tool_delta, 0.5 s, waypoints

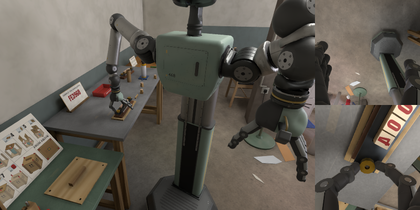R -289 690 1122, -1 100 1, 95 1 32, 23, tips 0 -22 145, 23 102 129, 0 19 146, -23 101 131. L 261 326 320, 0 100 -1, -84 0 54, 126, tips 0 76 145, 23 -74 147, 0 -74 147, -23 -74 147. Base. Camera 757, 0 50 87, 100 0 0

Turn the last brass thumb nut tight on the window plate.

R499500500500500617483t500523491i500488509m500470485r500488509 L500500500500499500500 B500500500
